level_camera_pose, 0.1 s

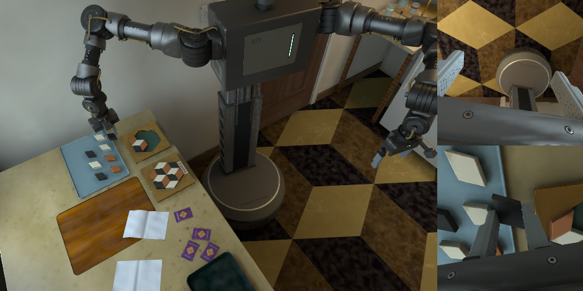R -500 1049 860, 0 100 0, 79 0 61, 29. L 580 902 611, 0 100 0, -94 0 -34, 110. Base. Camera 1108, -2 80 60, 100 2 0
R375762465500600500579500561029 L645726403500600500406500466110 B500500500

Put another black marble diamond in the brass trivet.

R388762467501600500581499558018
